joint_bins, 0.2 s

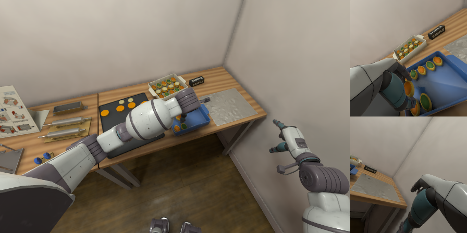R joints -15 27 19 129 26 -35 8, 516 -413 935, 55 -1 -83, 83 -2 55, 86, tips 21 -14 152, 22 130 153, 9 54 93. L joints 45 25 -53 114 9 -112 85, 589 62 900, -6 -3 -100, -81 -58 7, 47, tips 21 -23 153, 34 -92 154, 9 -89 154. Torso joints 547. Base. Head 9 53. Camera 129 12 1518, 59 9 -80, 15 -99 0

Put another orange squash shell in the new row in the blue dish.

128 128 128 128 128 128 128 184 128 128 128 128 128 128 128 128 128 133 117 124 112 131 136 122 70 128 128 128 128 128 128 128 128 128 129 128 128 128 128 128
